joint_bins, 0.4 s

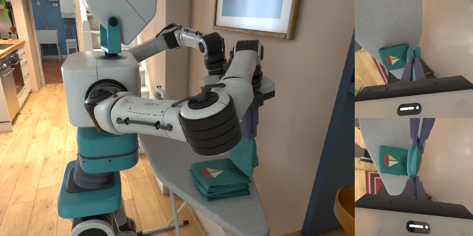R joints 111 61 -90 114 -79 85 -38, 456 -226 1099, 26 19 -95, 96 2 27, 8. L joints 115 1 -93 87 98 -79 3, 448 -109 1098, 29 -15 -95, 95 12 28, 8. Torso joints 386. Base. Camera 53 -858 1434, 25 89 -38, 97 -26 2

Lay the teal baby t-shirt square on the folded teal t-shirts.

130 140 120 147 125 120 134 14 125 128 126 142 124 132 141 13 128 128 128 128
